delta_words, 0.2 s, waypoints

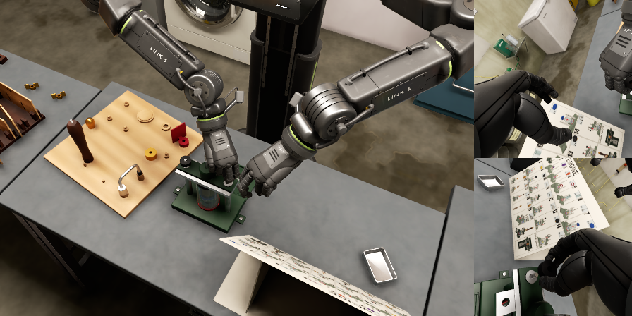R -8 780 533, 0 100 0, 38 0 -93, 19, tips 13 23 104, 20 55 105, 5 54 105, -8 35 48, -18 34 43. L 61 664 424, 0 100 0, 92 0 39, 50, tips 12 -8 104, 20 -70 106, 5 -71 105, -8 -34 56, -18 -33 50. Base. Camera 985, 2 81 59, 100 -2 0

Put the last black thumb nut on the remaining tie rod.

R right 3 down 9 away 3 ccw 1 close 14t501517494i498491498m500491497r500499501l500500500 L right 0 close 1t500500500i500501500m500500500r500500500l500500500 B500500500
